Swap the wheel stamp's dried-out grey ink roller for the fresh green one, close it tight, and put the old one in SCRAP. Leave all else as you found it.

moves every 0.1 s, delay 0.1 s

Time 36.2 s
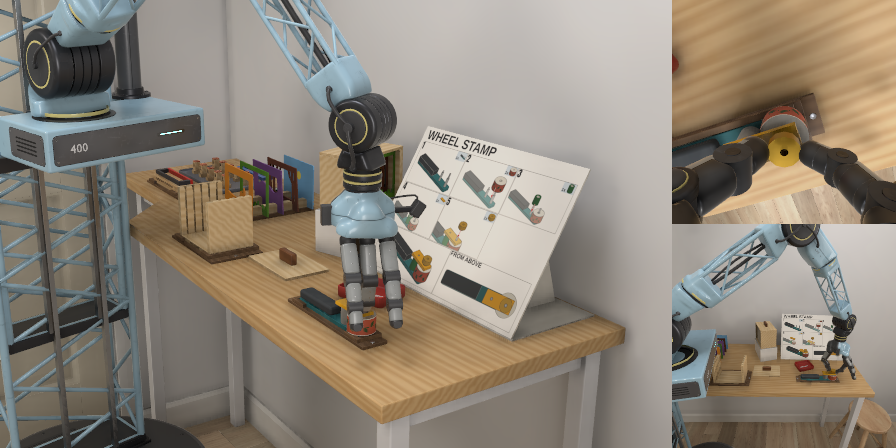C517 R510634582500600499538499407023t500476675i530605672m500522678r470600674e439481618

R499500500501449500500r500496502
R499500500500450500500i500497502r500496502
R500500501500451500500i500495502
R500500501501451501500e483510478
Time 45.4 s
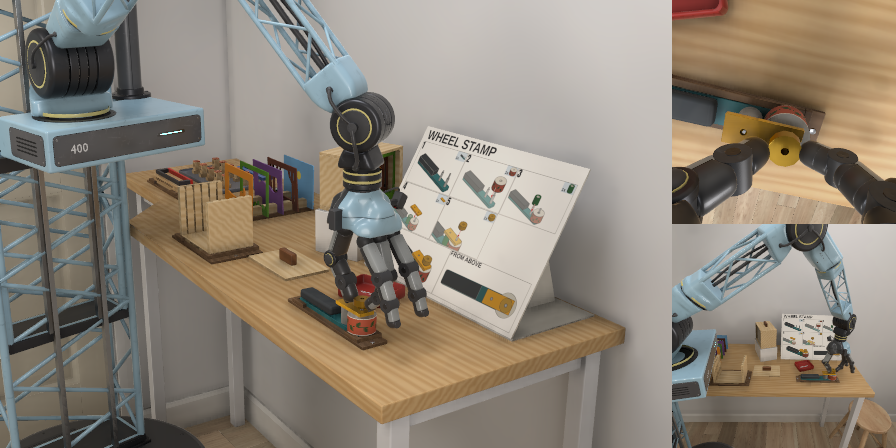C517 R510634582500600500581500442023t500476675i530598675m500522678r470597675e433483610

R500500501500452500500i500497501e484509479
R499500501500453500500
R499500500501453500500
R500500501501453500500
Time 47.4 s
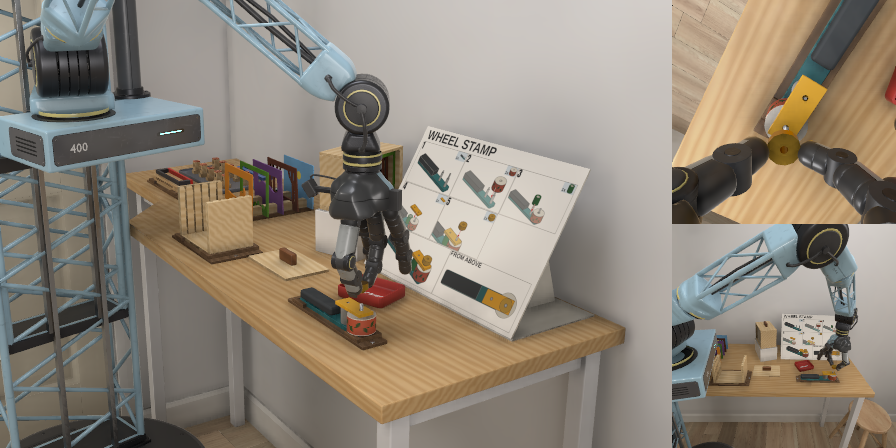C517 R511628579500600500560500580022t500476675i530595676m500521677r470595676e420492594

R512521469500546501500
R511521471499545500500
R511524476499540500500
R508525484499528500500
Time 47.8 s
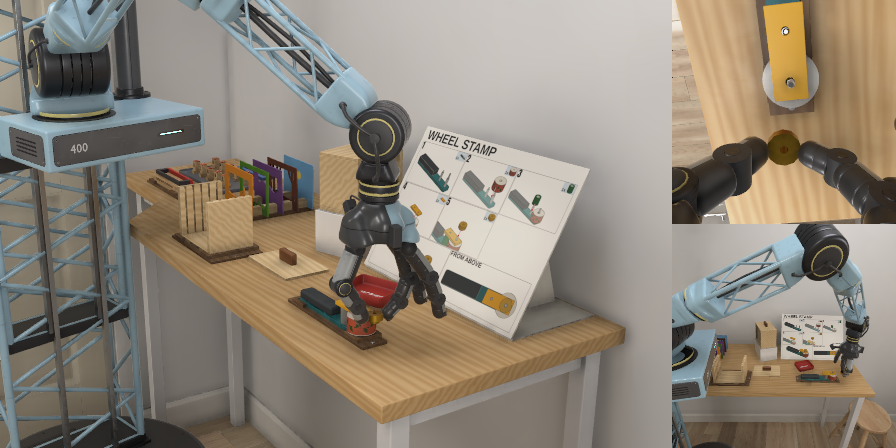C517 R516637566499600501597501525022t500476675i530595676m500521677r470595676e430501595

R504523492499515499500
R501517497
R499510499499501499500t500505498m500492498
R500505500t500502499m500497499
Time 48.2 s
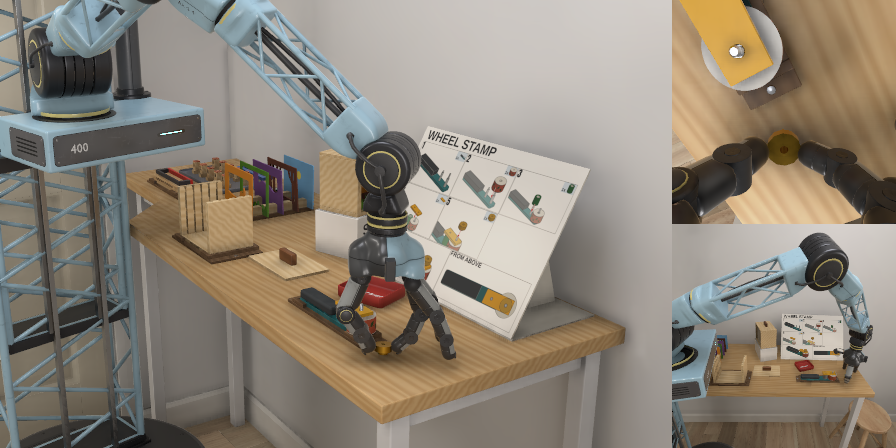C517 R518646563500600500600500505022t500476675i530595676m500521677r470595676e434505594

Rt500499500m500501500
hold
Rt500499500m500501500
Rt500499500
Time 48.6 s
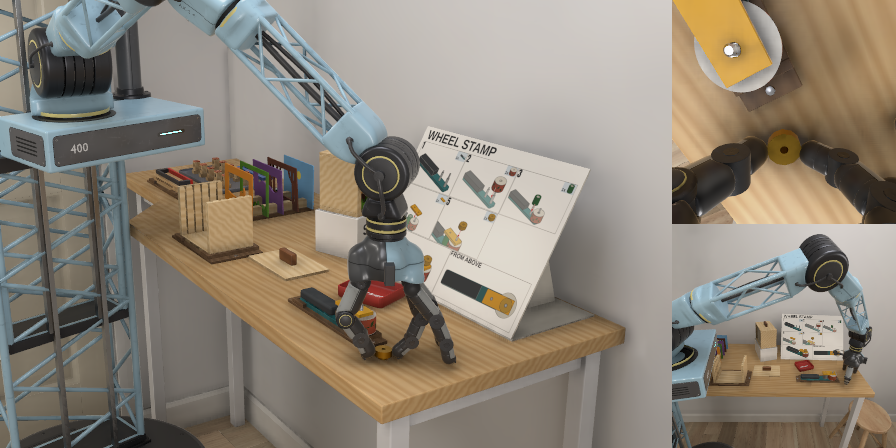C517 R518647563500600500600500505025t500474675i530595676m500523678r470595676e434505594

Rt500497500m500503500
Rt500494500i500510495m500505500r500510495
R499500500i500517491m500505500r500519489
Rt500497500i500519488r500520488
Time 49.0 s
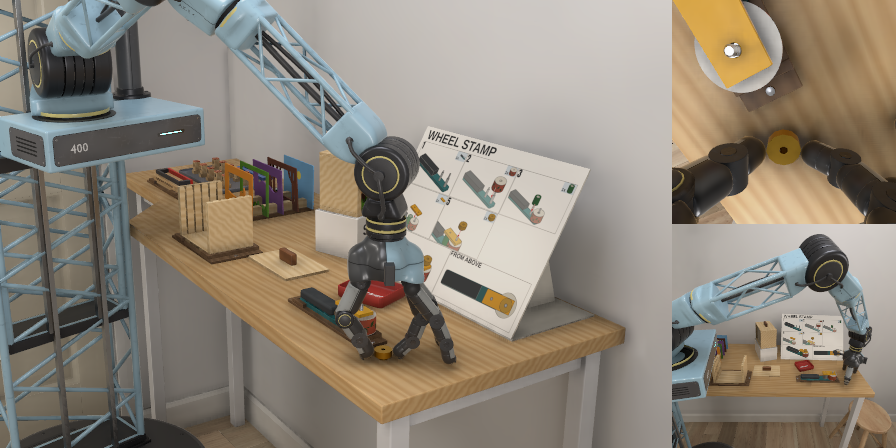C517 R518647563500600500600500505032t500471675i530600674m500526678r470600674e434505594

R500499500i500516489r500518488
Ri500514490r500512491
Rr500508494
Ri500506495
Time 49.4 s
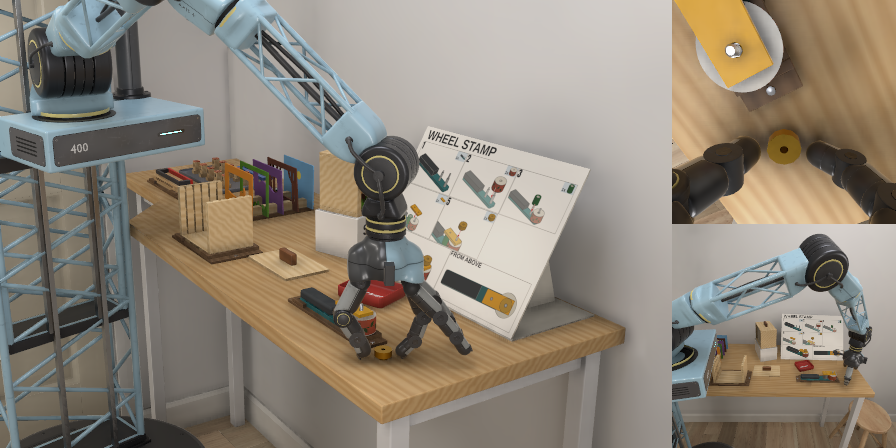C517 R518647563500600500600500505036t500469675i530621660m500529678r470621660e434505595

Rr500502498
R500499500
R500491500r500501499
R500481500500502500500r500504496e494490501
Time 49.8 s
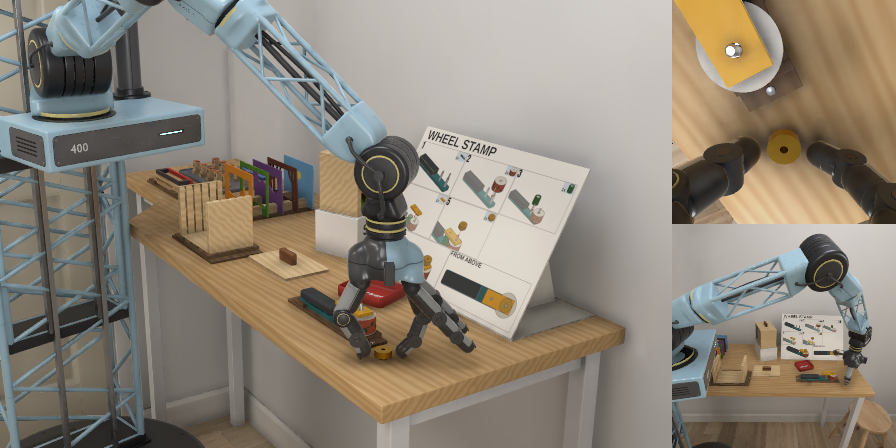C517 R518646563500600500600500505036t500469675i530624657m500529678r470621660e433504595

R499470501498510498500
R497466501495520496500
R496471505494529494500
R495479509494534493500
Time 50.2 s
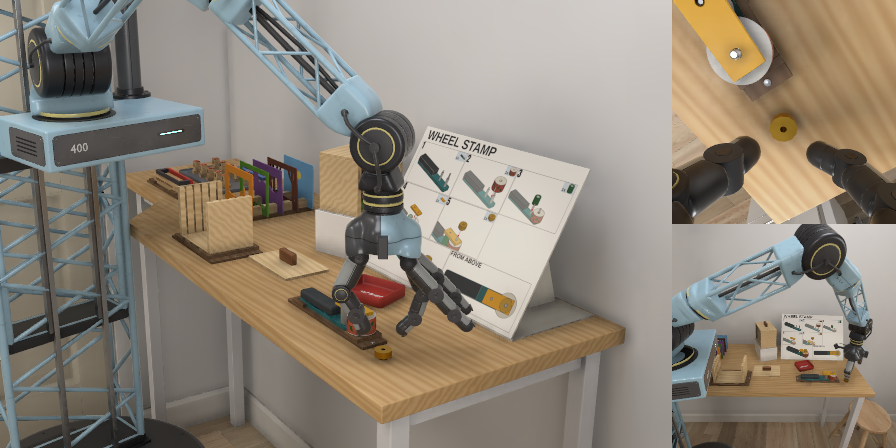C517 R517634563504600495599495484036t500469675i530625657m500529678r470622659e431491602

R493485511494536492500
R493488512495536491500
R492491513496535491500
R493495513497533491500
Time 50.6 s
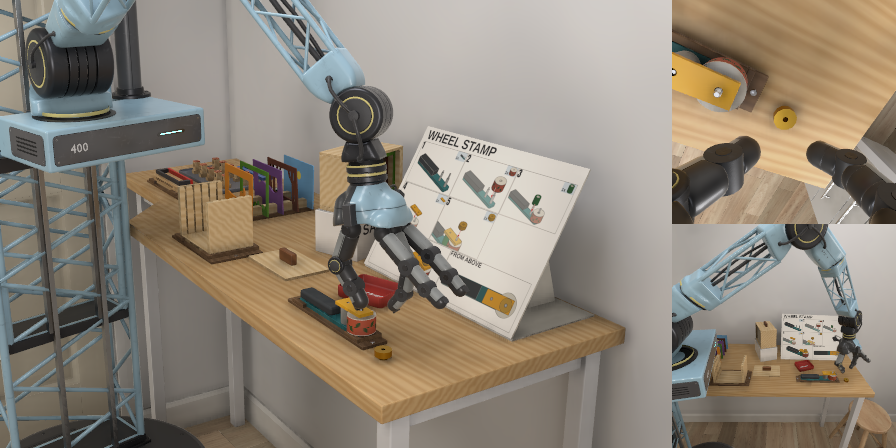C517 R515628568511598483574481436036t500469675i530625657m500529678r470622659e436477618

R494496514497531490500
R493497513497530490500
R493498513498528490500
R495499513498526490500
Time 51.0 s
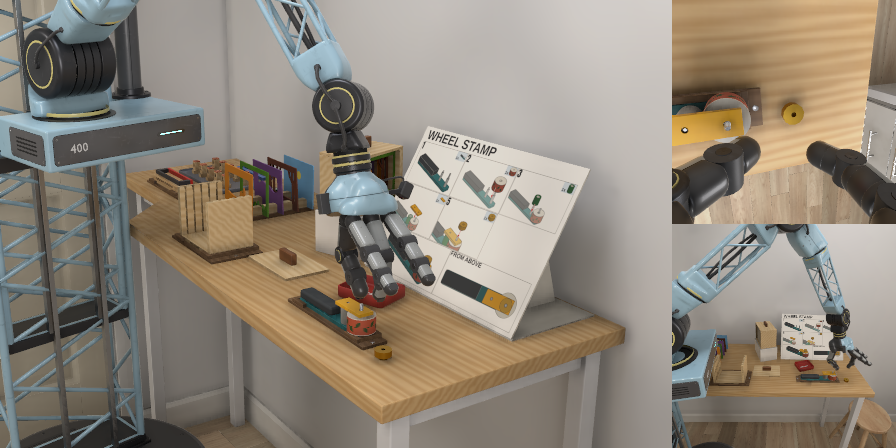C517 R512626573515595473533469411036t500469675i530625657m500529678r470622660e443470636

R495499513499525490500
R495499513499526488500
R493500513499527487500
R494501513499526487500
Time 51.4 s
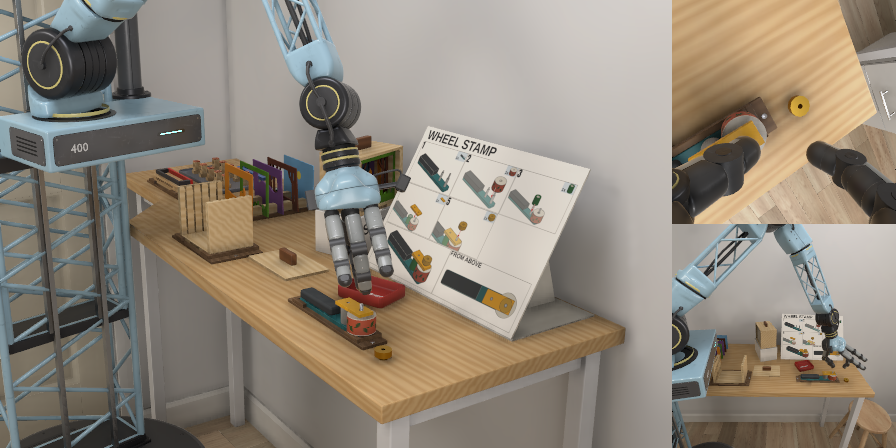C517 R509626579520592465490467406036t500469675i530625657m500529678r470622660e451468652

R494503514499528485500
R493505515500531482500
R493506516500532480500
R493509516500530480500e521513539
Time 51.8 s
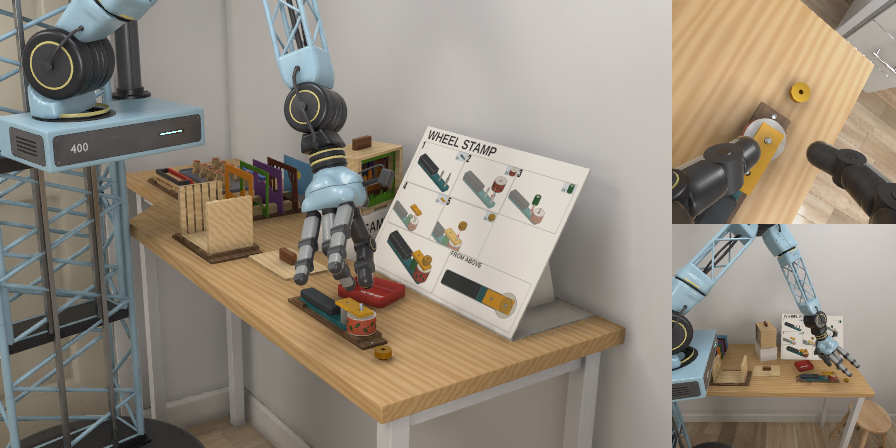C517 R507627585525586456443477422036t500469675i530625657m500529678r470622660e459470669

R494511513500526482500e520515531
R497511510499519485500e515514520
R498509506499512490500e510511511
hold
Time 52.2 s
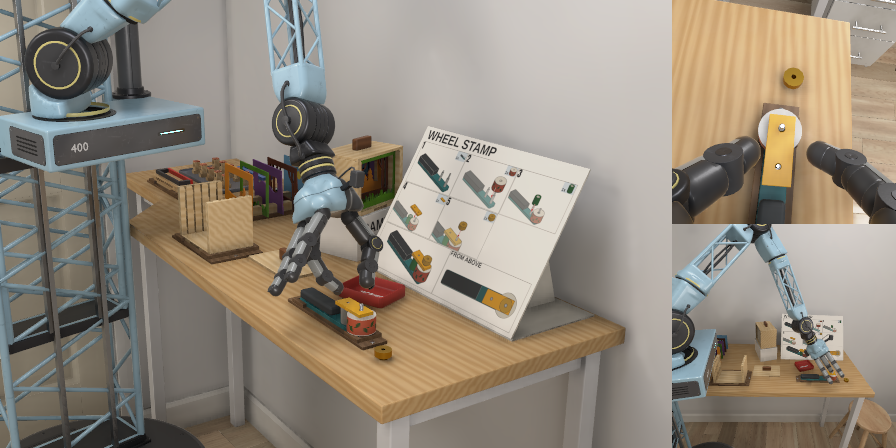C517 R505631590529580447415495447036t500469675i530625657m500529678r470622660e465475678

hold
hold
R500512499
R501522499500499500500t500501500m500499500r500503497
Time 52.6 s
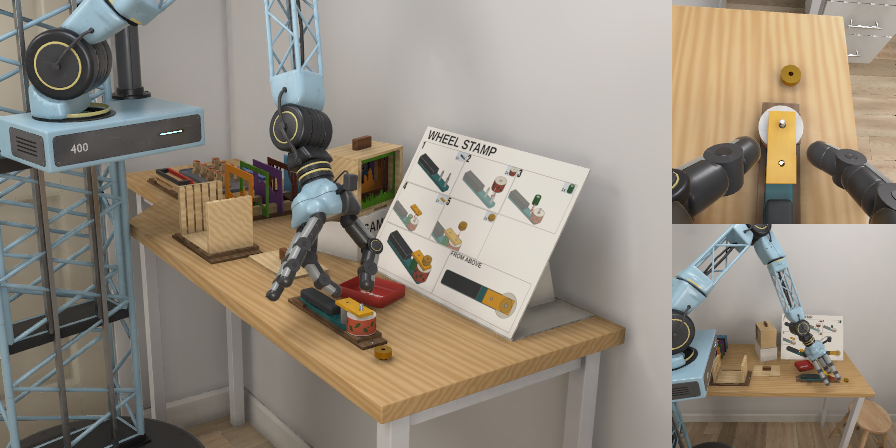C517 R505632590529579446414497449036t500469675i530625657m500529678r470622660e466477677

R501521499t500504500m500495500
R500514501
R499506501t500504500m500495500
Rt500504500m500495500
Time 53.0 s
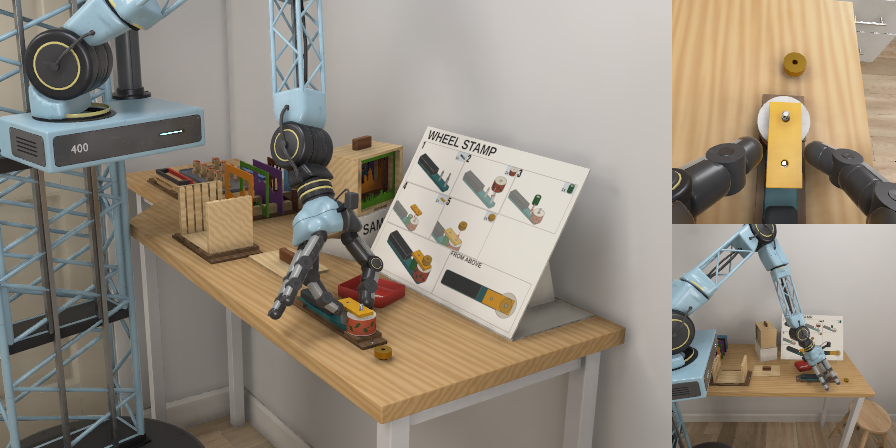C517 R505640590530579446415497448029t500472675i530625657m500525678r470621660e470482675

Rt500504500
Rt500504500m500501500
Rt500501500i500499501m500496499r500503497
Rt500503499i500495504m500491497r500501499
